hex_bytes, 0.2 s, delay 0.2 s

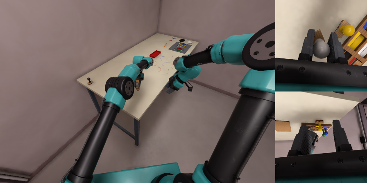R 215 522 534, -48 87 8, -15 0 -99, 43. L -4 592 643, -7 86 -50, -99 1 15, 26. Camera 703, 0 72 70, 100 0 0

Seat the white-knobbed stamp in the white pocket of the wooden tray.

8008008008008008008A780C95680271B800989DEE
